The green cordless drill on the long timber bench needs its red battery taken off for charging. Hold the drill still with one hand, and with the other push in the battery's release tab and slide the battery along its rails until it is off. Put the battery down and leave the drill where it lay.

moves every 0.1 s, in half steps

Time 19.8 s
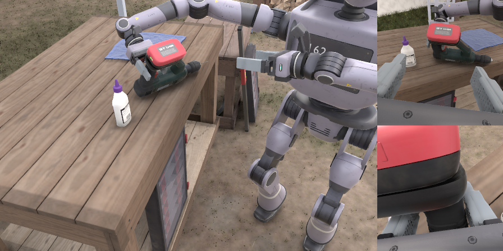C540 R467640489554551433423498436061e505598548 L536602443420517558561518578094e645594379

R478474522496528487500e504504527 L490506489521482505500
R478476524496526487500e507504528 L490504489519482506500
R479476526496526487500e509504531 L488504490519484506500
R480476528497526484500e512506534 L488504490519484506500
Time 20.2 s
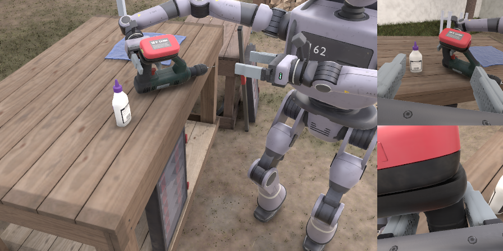C540 R461636493542541419412497453061e507600556 L533604441413505549550509586094e644593380

R484478530497526484500e515510539 L490510489520484504500
R485474532495524485500e519508539 L490506489518484505500
R486474531495522485500e519512538 L490506489519484506500
R487472529494522483500e521518539 L490506489519484506500
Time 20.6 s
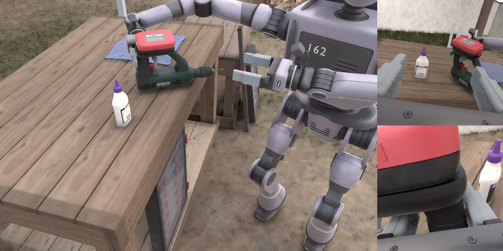C540 R457633499527532409404498471061e511604567 L530605439408496539539498592094e641593381

R489474528494524483500e525524541 L492508488519484506500
R493474526493522486500e526530543 L492504488516484505500
R496470524492518488500 L493504490515486504500
R497470521491514487500 L496502493513488505500
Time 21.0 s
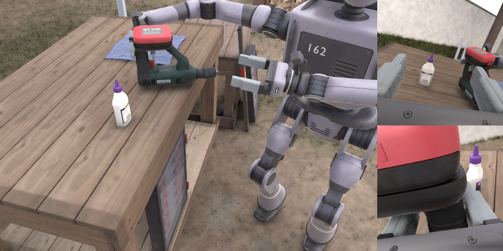C540 R454630505512523403401498487061e517611576 L528607436404488527528487595094e638595382

R498474519493512486500 L498504492511490504500
R499476516494512487500e520538519 L496502493508492503500
R500476513495510489500e519538515 L498502496506494504500
Re511522508
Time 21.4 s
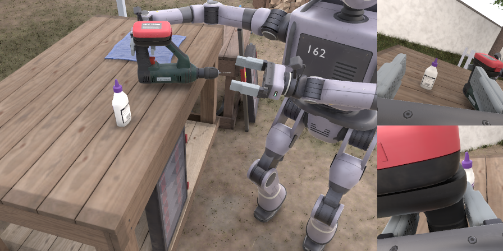C540 R453627509504517401400499496061e521619581 L527608435403485520523482596094e636598383

R503482501501502488500 L504496498
hold
R503490501
R503490501498500487500
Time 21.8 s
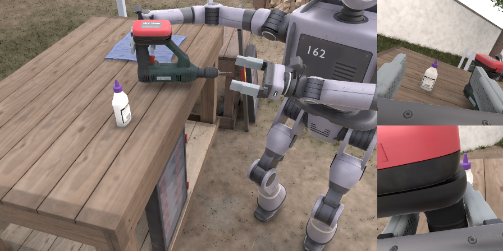C540 R453626509503517401400499497061e522620581 L527608435403484520523482596094e636598383

hold
R503488501500500487500
R503488501500500487500 L506498499
hold
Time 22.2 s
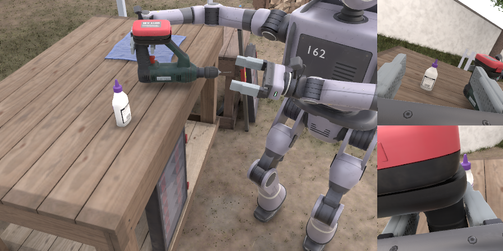C540 R453626509503515401400500497061e522620581 L527608435403484520523482596094e636598382

R504490498
L504498498
hold
R506488495
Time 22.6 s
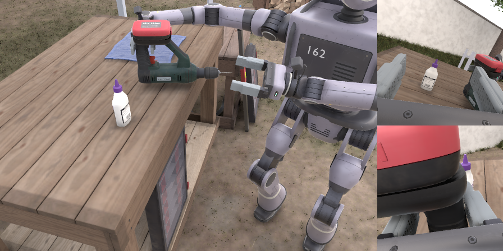C540 R453626509503515401400500497061e522620581 L527608435403484520523482596094e636598382

R511488486501502488500
R516488474
R522490467503504487500 L504498500
R525488461
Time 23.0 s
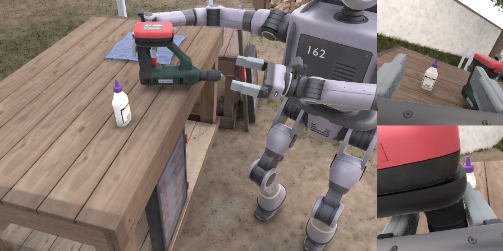C540 R456626504500515401400499500061e524623583 L527608435403484520523482596094e636598382

R528490457503502487500
R531490449502504490500
R534490443503504492500
R538488437504504489500
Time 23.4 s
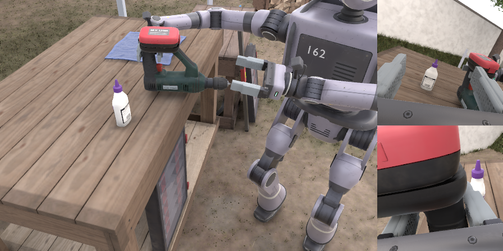C540 R461627493496515401400498504061e526626584 L527608435403484520523482596094e636598382

R542490432505504488500e498488501
R544490427504504489500e495482498
R546490422505504491500e488476493
R545490420505504491500e480468486
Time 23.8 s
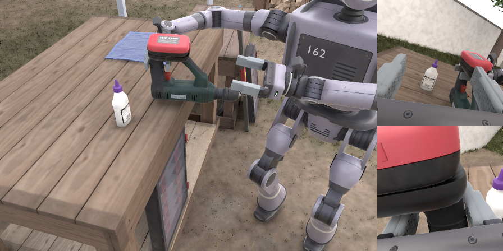C540 R470627477490516402401496510061e525624584 L527608435403484520523482596094e636598382

R546492422505504491500e476462483
R545492424504504489500e472458476
R543492425504504489500e469454469
R539492430505504491500
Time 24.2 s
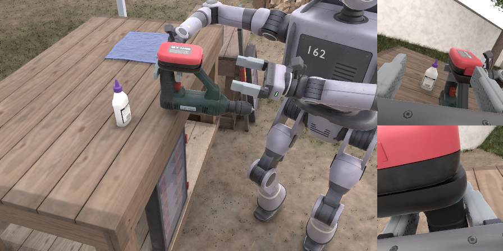C540 R479627461484518403401495515061e520616579 L527608435403484520523481596094e636598382

R535492436505504491500
R533492441504504489500e472430452
R531488449e479400444
R528482457503502492500e490392443
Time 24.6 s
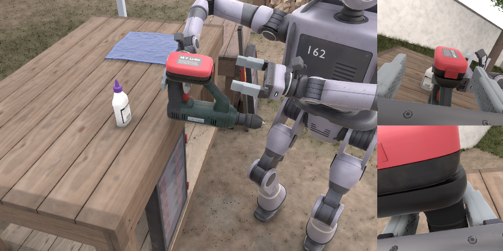C540 R485628447481519404402494518061e513600568 L527608435403484520523481596094e636598382

R531482463503504492500e496416442
R528486466502504490500
R522486471502500490500
R513486480
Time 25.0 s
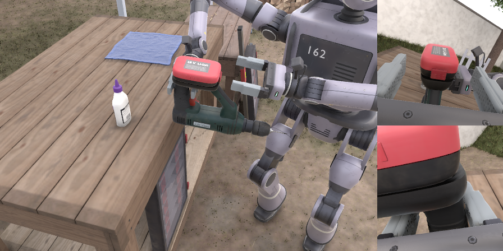C540 R490628440478521405402492521061e513584556 L527608435403484520523481596094e636598382

R506484490
hold
hold
R503488501497502490500
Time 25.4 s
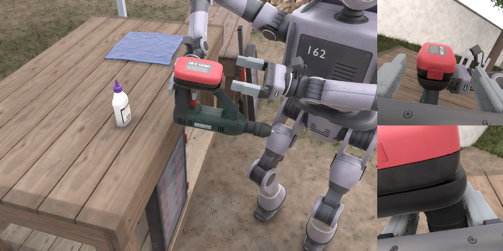C540 R491628439478521405402492520061e513583555 L527608435403484520523481596094e636598382

R503488501
hold
L502498504
hold
